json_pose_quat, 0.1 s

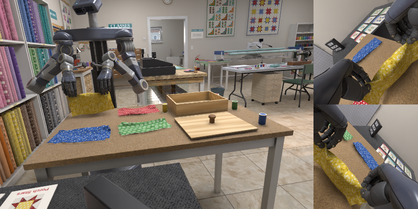R 368 -115 135, 7 2 -100, 96 26 7, 0, tips 15 42 122, 21 56 124, 4 56 124, -12 53 122, -27 55 109. L 368 50 135, 7 -2 -100, -96 26 -7, 0, tips 15 -43 123, 21 -56 125, 4 -55 124, -12 -52 121, -28 -54 109. Base. Camera 1497 207 360, -95 14 -28, 16 99 -5
{"right": {"position": [0.368, -0.115, 0.135], "rotation": [0.022, 0.608, 0.793, 0.028], "gripper": 0.000, "thumb": [0.015, 0.042, 0.122], "index": [0.021, 0.056, 0.124], "middle": [0.004, 0.056, 0.124], "ring": [-0.012, 0.053, 0.122], "little": [-0.027, 0.055, 0.109]}, "left": {"position": [0.368, 0.050, 0.135], "rotation": [0.021, -0.609, 0.792, -0.029], "gripper": 0.000, "thumb": [0.015, -0.043, 0.123], "index": [0.021, -0.056, 0.125], "middle": [0.004, -0.055, 0.124], "ring": [-0.012, -0.052, 0.121], "little": [-0.028, -0.054, 0.109]}, "base": [0.000, 0.000, 0.000]}

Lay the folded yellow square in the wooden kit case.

{"right": {"position": [0.367, -0.115, 0.160], "thumb": [0.016, 0.045, 0.121], "index": [0.021, 0.053, 0.123], "middle": [0.004, 0.057, 0.124], "little": [-0.028, 0.055, 0.109]}, "left": {"position": [0.368, 0.050, 0.160], "thumb": [0.016, -0.047, 0.121], "index": [0.021, -0.052, 0.123]}}
